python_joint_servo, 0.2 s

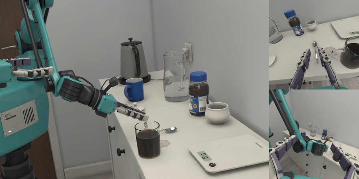R joints 30 30 152 82 109 94, 456 -146 1106, 18 97 -13, 97 -20 -12, 116. L joints -29 57 156 -58 79 83, 644 85 883, 57 64 -51, 74 -67 0, 28. Torso joints 178. Camera 1246 -822 1307, -54 79 -29, 84 54 -9
right.servo_j([0.520, 0.530, 2.648, 1.432, 1.900, 1.646])
right.gripper.move(0.116)
left.servo_j([-0.501, 1.003, 2.722, -1.019, 1.374, 1.450])
left.gripper.move(0.028)
torso.move(0.178)

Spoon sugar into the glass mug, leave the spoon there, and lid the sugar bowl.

right.servo_j([0.519, 0.535, 2.657, 1.431, 1.899, 1.646])
left.servo_j([-0.502, 1.008, 2.726, -1.018, 1.376, 1.450])
torso.move(0.155)
